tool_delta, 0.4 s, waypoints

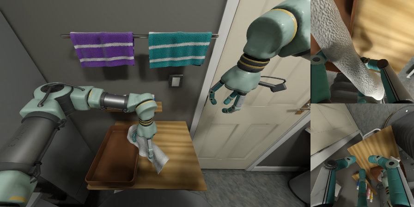R 255 229 320, 0 98 21, -87 10 -48, 36, tips 0 -26 147, 22 13 146, -22 13 147. L -38 466 316, 0 100 0, 70 0 71, 79, tips 0 2 143, 60 -38 146, -60 -38 146. Base. Head 0 35. Camera 598, 0 58 82, 100 0 0

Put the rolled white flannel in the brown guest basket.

R500500500500500500499t500500500i500500500m500500500 L531472497500500531499t500492494i499504501m501505501 E499500
